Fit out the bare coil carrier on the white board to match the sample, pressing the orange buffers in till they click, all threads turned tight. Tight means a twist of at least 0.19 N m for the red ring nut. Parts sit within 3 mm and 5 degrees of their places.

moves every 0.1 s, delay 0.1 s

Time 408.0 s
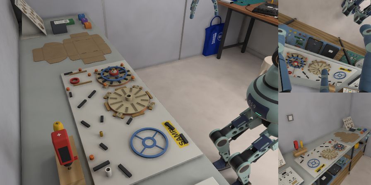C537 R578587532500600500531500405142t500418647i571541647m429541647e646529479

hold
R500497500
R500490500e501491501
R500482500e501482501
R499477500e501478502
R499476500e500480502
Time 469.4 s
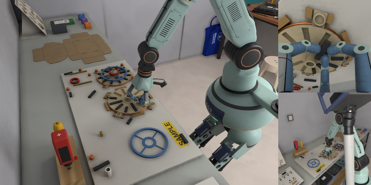C537 R499659439487599502442494419014t500483632i511508631m488508631e556526443

R500511499500500498500
R500511499
R500509500
R500507500
R500505500
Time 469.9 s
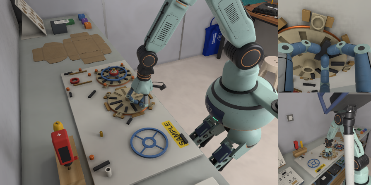C537 R499664439489599502442495419014t500483632i511508631m488508631e553528443

R501503500
R502501500i499498500
R502500500t500501500i500499500m500499500
R501500500t500499500i501501500m499501500
Rt500497500i503502500m497502500
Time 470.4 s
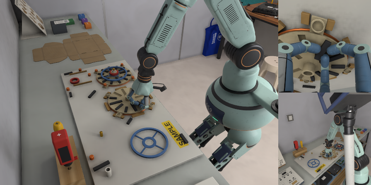C537 R499665439489599502442495419014t500482632i511508632m488508631e552529442

Rt500496500m497502500
Ri503501500
Rt500499500i504501501m497501501
Rt500501500
Rt500499500i504502501m496501501
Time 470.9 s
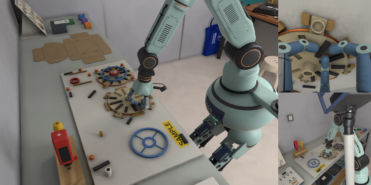C537 R499665439489599502442495419022t500479633i514509632m485510631e552529442

R500497500i504502501
R500494500i503501500
R500495500m499501500
hold
hold
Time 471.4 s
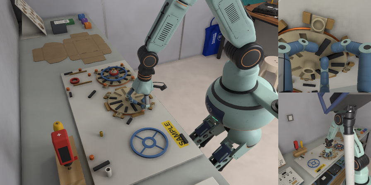C537 R499663439489599502442495419028t500478632i519511632m481511632e553528443

hold
R503491497500503499500t500499500i501500500m499500500
R507483492499507498500
R515480482499510498500
R523482472500512498500
R532488462499512497500
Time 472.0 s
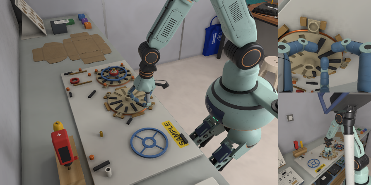C537 R504657434491600503433496426030t500477632i520511632m480511632e561523441

R539494455499512497500
R541498452499512497500
R542499450498513497500
R541500452498513497500
R538501456498513497500
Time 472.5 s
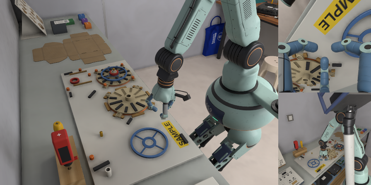C537 R522654411495600503419498442030t500477632i520511632m480511632e569520435

R533501462498512497500
R528501468497512497500
R520501476497510498500
R515501483498506498500
R508500491
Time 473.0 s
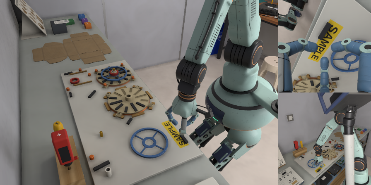C537 R539654392499600501408499462030t500477632i520511632m480511632e572520429

R502500497500501499500
R500500499
hold
R500501500
R500507501499499500500
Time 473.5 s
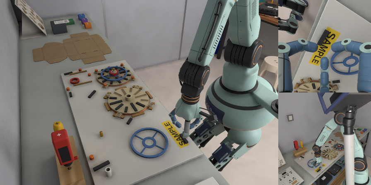C537 R541654390500600501407500464030t500477632i520511632m480511632e573520428

R500515501
R500520500
R500522500500499500500
R500520500
R500516500
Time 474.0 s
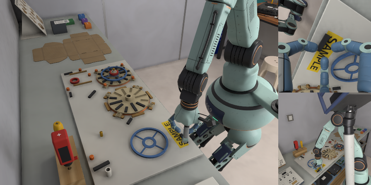C537 R541663390500600500407500462030t500477632i520511632m480511632e567525422

R500512501
R500508500
R500505500
hold
R500501500
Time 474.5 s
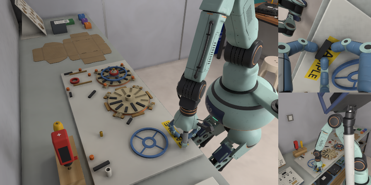C537 R541668390500600500407500462030t500477632i520511632m480511632e564527420

Rt500505500i496498500m504498500
hold
Rt500505500i496498500m504498500
Rt500504500i496498500m504498500
Rt500503500i496498500m504498500
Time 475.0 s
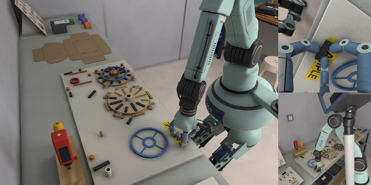C537 R541668390500600500407500462021t500482632i516509632m484509632e564527420

Rt500499500i498499500m502499500
Rt500500499i498499498m502499498
Rt500501499i498498498m502498498
Rt500503499i497498498m503498498
Rt500503499
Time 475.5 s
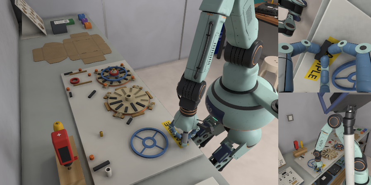C537 R541668390500600500407500462016t500482632i513508631m487508631e564527420

hold
hold
R498491502500498501500i498498499m502498499
R496482504501496501500
R488477512501494501500
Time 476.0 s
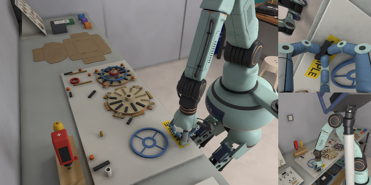C537 R540664391499600500409499460015t500483632i512508631m488508631e566525423

R478478521501492501500
R468484531501492502500
R460490539502492502500
R457496542502492502500
R456499544502492502500
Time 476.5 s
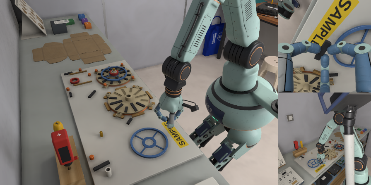C537 R525657406497600501415498448014t500483632i512508631m488508631e567522431

R456500544502491502500
R455500544502491502500
R454501545502492503500
R455501544501492503500
R455501545501492502500
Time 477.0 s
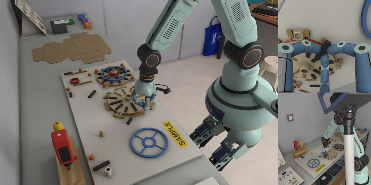C537 R499657432493600502425496434014t500483632i512508631m488508631e556526441

R455500544502492503500
R457501542502492503500
R461501539501491503500
R466501534501491503500
R473501528501492503500
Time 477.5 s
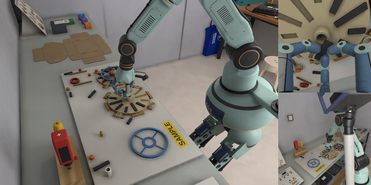C537 R479657452489599502436495423014t500483632i512508631m488508631e547532448

R480505519501494502500
R486507513501496501500
R493506506
hold
hold
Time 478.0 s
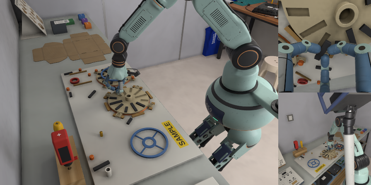C537 R471659460488599502442494418014t500483632i512508631m488508631e541537452

R500500500500500501500
R500500500
hold
hold
hold
R500506500
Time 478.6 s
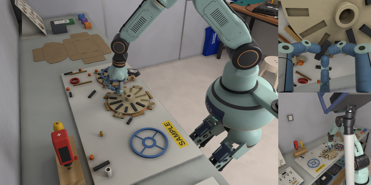C537 R471659460487599502443494418014t500483632i512508631m488508631e541537452

R500511500500500499500
R500511500
R500509500
R500507500
R500505500
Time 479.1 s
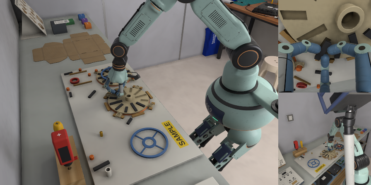C537 R471664460488599502442494418014t500483632i512508631m488508631e539539452

R501503500
R502501500i500498500m500498500
R502500500t500501500i500499500m500499500
Rt500499500i501501500m499501500
Rt500496500i503502500m497502500
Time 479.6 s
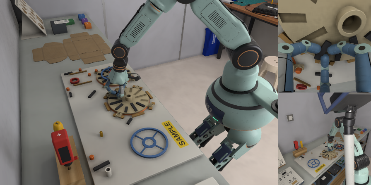C537 R471665460487599502442494418015t500483633i512508632m488508632e539540452

hold
hold
Rt500499500i503501500m498501500
Rt500501500m498501501
Rt500499500i504501501m496501501
R500497500
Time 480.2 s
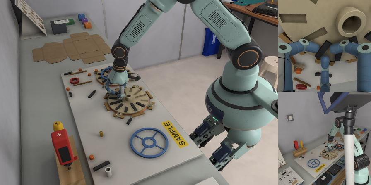C537 R471665460488599502442494418023t500479633i516510632m484510632e539540452

R500494500t500498500m497501500
R500495500
hold
hold
hold
R498494500500508499500i501501500
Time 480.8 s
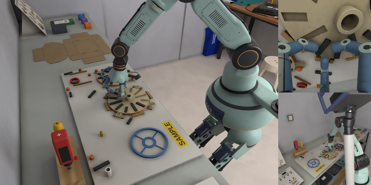C537 R471663460488599502442494418028t500477633i519511633m481511632e539539452

R495489500500516499500
R490486501500522498500
R484485502499527497500
R477487503498529497500
R470490504498529498500
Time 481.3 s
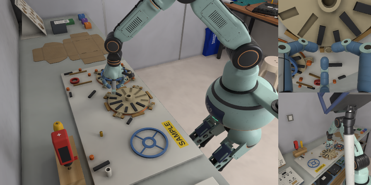C537 R466657461492600505416496445029t500477633i520512633m481511632e539540452

R466493505498529498500
R464496505498529498500
R466498505498529499500
R470500504498529499500
R474500503497529499500
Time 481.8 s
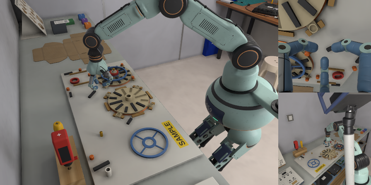C537 R448654464499600504400499498029t500477633i520512633m481511632e528553454

R479501503497527500500
R483500503498522500500
R487500502499515500500
hold
R498500500500502501500
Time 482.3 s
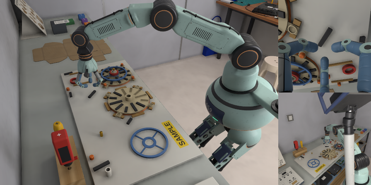C537 R438654465501600500407501536029t500477633i520512633m481511632e521566457

R500500500
hold
hold
hold
R499507500
R499515500500499500500
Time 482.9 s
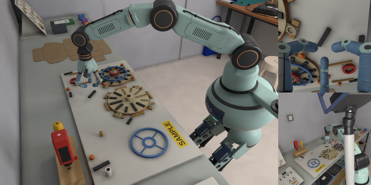C537 R438654465500600500407500537029t500477633i520512633m481511632e521567457

R499521499
R499522499499499500500
R499520500
R500516500
R500512500
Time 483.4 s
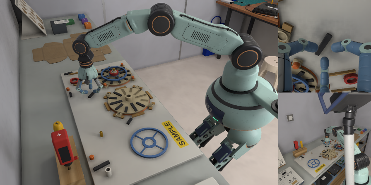C537 R438664465500600499407500536029t500477633i520512633m481511632e519572457

R500509500
R500505500
R500503500
hold
Rt500505500i496497500m504498500
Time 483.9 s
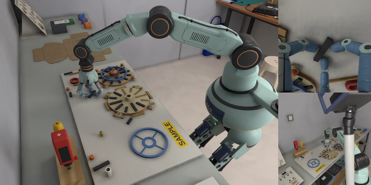C537 R438668465500600499407500536029t500477632i520512632m481511632e518574457

hold
hold
Rt500504500i496497500m504498500
Ri496498500m504498500
Rt500499500i498499500m501499500
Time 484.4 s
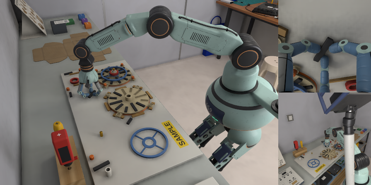C537 R438668465500600499407500536018t500483633i515509633m486509632e518574457

Rt500500499i498499498m501499499
R500501500t500501498i497498497m502498498
Rt500503498i497498498m503498498
Rt500503499
hold
Ri499498500
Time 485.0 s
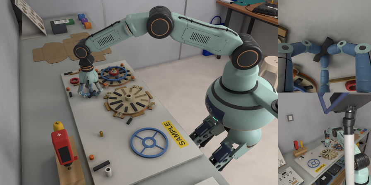C537 R438669465500600499407500536015t500483632i513508631m487508631e518574457

hold
R500499500m501498499
R501492500500495500500
R505483500499489501500
R515478501498485502500
R527478501498481502500
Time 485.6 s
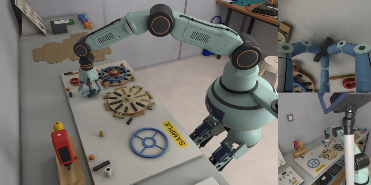C537 R439665465500600499404500528015t500483632i513508632m488508631e519570457

R541482501498480502500
R549488501497480501500
R552494501497479501500
R549498501497480500500
R542500501497480500500t500503499i500497499m500498500
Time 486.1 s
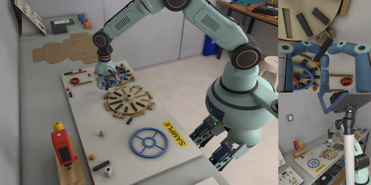C537 R461657465496600493400496491015t500483632i513508632m487508631e534546457

R535502501497480500500
R525505501498485500500
R517507501499490499500
R508505500499495499500
hold
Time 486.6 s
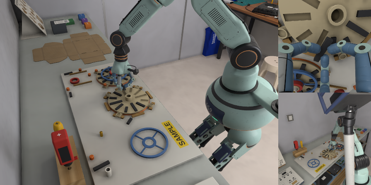C537 R478659465498599488408494462015t500483632i513507632m487508632e541538458

R500500500
hold
R500500500
R500505500499501500500
R499510499499502501500
R499511499499502501500
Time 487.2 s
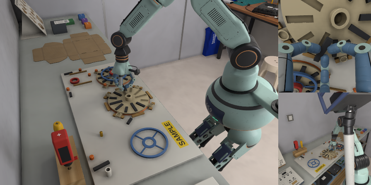C537 R478661465499599487408494462015t500483632i513507632m487508632e540539458

R500509500
R501506500
R500504500
R500503501
R500502502t500502498i500498499
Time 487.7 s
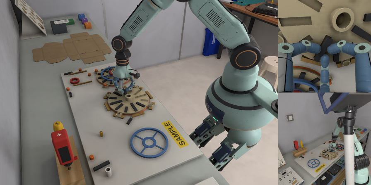C537 R478665465498599487407493463015t500483632i513507632m487508632e538540459

Rt500501500i500499500m500499500
Rt500499500i501501500m499501500
Rt500497500i503502500m497502500
Rt500497500m496502500
Rm497501500
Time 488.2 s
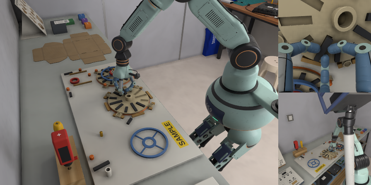C537 R478665465498599487407493463018t500481633i514508632m487509632e538540459

Ri502501500m498501500
hold
Rt500498500i503502501m497501501
R500497500
R500494500
R500495500i501501500
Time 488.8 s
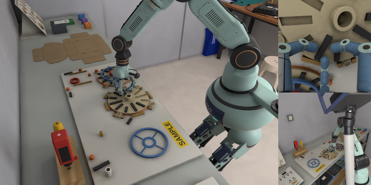C537 R478664465498599486407493463027t500478633i518511633m482511633e538540459

hold
hold
hold
R500492496500494500500i501500500m499501500
R499483489501486500500
R498480476502480500500
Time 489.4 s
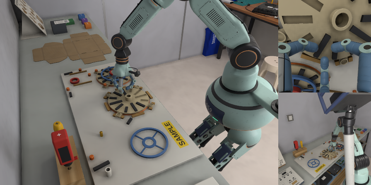C537 R478660463499599487411493454029t500477633i520511633m481511633e540538457

R496482464502476500500
R495488451502475500500
R494494442502475500500
R494498436502474501500
R494500436502474501500
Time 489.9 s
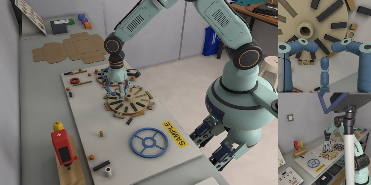C537 R475654440503600491438495422030t500477633i520511633m480512633e541537448

R494500435501474501500
R493500435501474501500
R493500435501474501500
R494500436501475502500
R494500436500475502500
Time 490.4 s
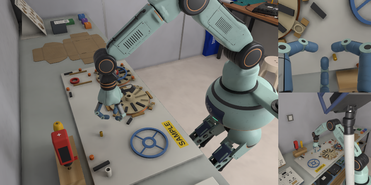C537 R471654405505600497482498402030t500477633i520511633m480512633e538544431

R494500437500475502500
R495501440500475502500
R495501444500475502500
R496500451500475502500
R496500459500475503500
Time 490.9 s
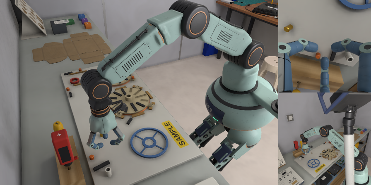C537 R468654372503600500530499405030t500477633i520511633m480512633e536557415

R497500469499480502500
R498500478499487501500
R499500489499494501500
hold
R500500500
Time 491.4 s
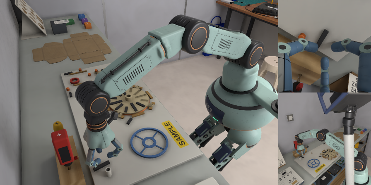C537 R466654360500600500554500416030t500477633i520511633m480512633e535566407

hold
R500501500
R499507500
R499514501
R499520501501499500500
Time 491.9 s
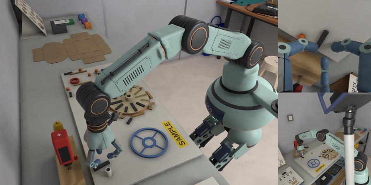C537 R466657360500600500553500415030t500477633i520511633m480512633e534567407

R499522501
R499520500
R500518500
R500512500
R500508500
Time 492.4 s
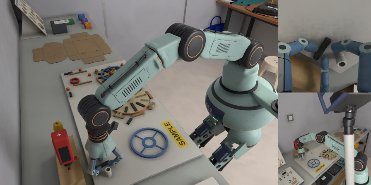C537 R466666360500600501554501416030t500477633i520511633m480512633e533572405

R500505500
R500503500
hold
hold
Rt500505500i496498500m504497500
hold
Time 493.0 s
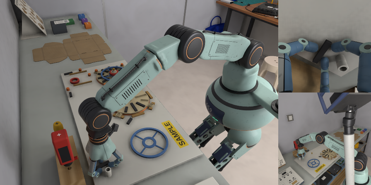C537 R466668360500600501554501416029t500477633i520511633m480512633e533573405

Rt500505500i496498500m504497500
Rt500504500i495497500m505497500
hold
Rt500500499i498499499m502499499
Rt500501498i498498497m503498497
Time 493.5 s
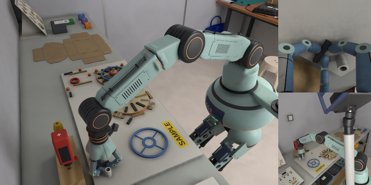C537 R466668360500600501554501416018t500483633i514509633m485508633e533573405

hold
Rt500504498i497498498m503498498
Rm503498499
Rt500503499
R500498500
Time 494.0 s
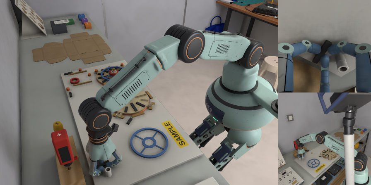C537 R466668360500600501554501416015t500483632i513508631m488508632e533573405

R501490502499501500500
R502482506
R506478518499502501500
R511478531499502501500
R516483545498502500500
